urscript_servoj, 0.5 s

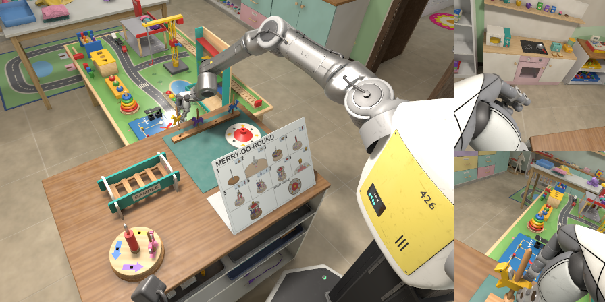R joints 53 86 -105 59 -86 11 -112, 553 -759 139, 24 13 -96, 48 -88 0, 0, tips 16 38 134, 17 61 136, 7 49 68, -11 47 60. L joints 66 58 -28 100 -107 82 -84, 658 137 559, 13 -73 -67, -86 -42 30, 104, tips 9 10 133, 25 -112 135, 7 -113 135, -11 -113 131. Torso joints 848. Base. Camera 540 265 1009, -13 -67 -73, -99 16 3
servoj([0.9311, 1.5008, -1.8251, 1.0327, -1.5045, 0.1919, -1.9507]) # right
rq_move(254) # right
set_thumb([0.016, 0.038, 0.134]) # right
set_index([0.017, 0.061, 0.136]) # right
set_middle([0.007, 0.049, 0.068]) # right
set_ring([-0.011, 0.047, 0.060]) # right
servoj([1.1562, 1.0176, -0.4844, 1.7377, -1.8609, 1.4377, -1.4714]) # left
rq_move(0) # left
set_thumb([0.009, 0.010, 0.133]) # left
set_index([0.025, -0.112, 0.135]) # left
set_middle([0.007, -0.113, 0.135]) # left
set_ring([-0.011, -0.113, 0.131]) # left
set_torso([0.848])
set_base([0.000, 0.000, 0.0000])

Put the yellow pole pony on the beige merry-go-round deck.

servoj([1.2337, 1.6725, -1.8622, 1.2971, -1.7869, 0.4700, -1.7008]) # right
rq_move(255) # right
set_thumb([0.016, 0.052, 0.129]) # right
set_index([0.019, 0.048, 0.131]) # right
set_middle([0.007, 0.048, 0.068]) # right
servoj([1.1573, 1.0166, -0.4850, 1.7340, -1.8607, 1.4377, -1.4736]) # left
set_base([0.000, 0.000, 0.0002])
